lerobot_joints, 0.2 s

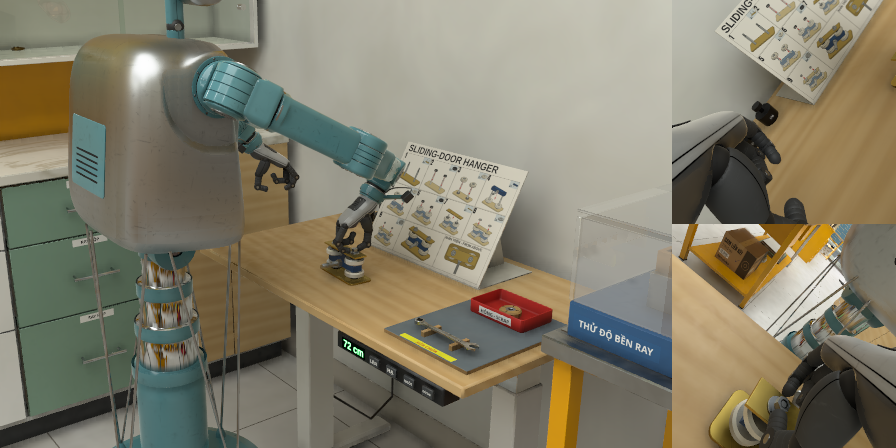R joints 67 18 -84 59 95 -98 -134, 423 -151 68, 0 1 -100, -99 11 0, 8, tips 17 30 107, 18 63 108, 6 44 74. L joints 55 59 -78 125 29 -59 57, 428 194 142, 0 0 -100, -94 34 0, 27, tips 16 -18 106, 17 -76 107, 6 -44 74. Torso joints 323. Base. Camera -743 -1645 749, 57 76 -31, 80 -60 0
{"right_j1.pos": 66.7, "right_j2.pos": 18.1, "right_j3.pos": -84.3, "right_j4.pos": 58.6, "right_j5.pos": 94.8, "right_j6.pos": -97.7, "right_j7.pos": -133.8, "right_grip.pos": 9, "right_thumb_x.pos": 17.3, "right_thumb_y.pos": 30.3, "right_thumb_z.pos": 106.7, "right_index_x.pos": 17.7, "right_index_y.pos": 63.5, "right_index_z.pos": 107.6, "right_middle_x.pos": 6.4, "right_middle_y.pos": 43.7, "right_middle_z.pos": 73.7, "left_j1.pos": 55.0, "left_j2.pos": 58.9, "left_j3.pos": -77.9, "left_j4.pos": 125.0, "left_j5.pos": 28.5, "left_j6.pos": -58.7, "left_j7.pos": 56.6, "left_grip.pos": 28, "left_thumb_x.pos": 16.5, "left_thumb_y.pos": -18.0, "left_thumb_z.pos": 106.2, "left_index_x.pos": 16.5, "left_index_y.pos": -76.3, "left_index_z.pos": 107.5, "left_middle_x.pos": 6.4, "left_middle_y.pos": -43.6, "left_middle_z.pos": 74.0, "t1.pos": 322.9, "forward.pos": 0.0, "left.pos": 0.0, "turn_left.pos": 0.0}

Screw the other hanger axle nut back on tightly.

{"right_j1.pos": 69.5, "right_j2.pos": 14.0, "right_j3.pos": -91.0, "right_j4.pos": 58.9, "right_j5.pos": 90.5, "right_j6.pos": -102.0, "right_j7.pos": -147.4, "right_grip.pos": 9, "right_thumb_x.pos": 17.3, "right_thumb_y.pos": 29.9, "right_thumb_z.pos": 106.7, "right_index_x.pos": 17.6, "right_index_y.pos": 63.1, "right_index_z.pos": 107.4, "right_middle_x.pos": 6.4, "right_middle_y.pos": 43.8, "right_middle_z.pos": 73.9, "left_j1.pos": 55.0, "left_j2.pos": 58.9, "left_j3.pos": -77.9, "left_j4.pos": 125.0, "left_j5.pos": 28.5, "left_j6.pos": -58.7, "left_j7.pos": 56.6, "left_grip.pos": 28, "left_thumb_x.pos": 16.4, "left_thumb_y.pos": -18.0, "left_thumb_z.pos": 106.0, "left_index_x.pos": 16.2, "left_index_y.pos": -77.0, "left_index_z.pos": 107.6, "left_middle_x.pos": 6.4, "left_middle_y.pos": -43.7, "left_middle_z.pos": 73.7, "t1.pos": 323.0, "forward.pos": 0.0, "left.pos": 0.0, "turn_left.pos": 0.0}
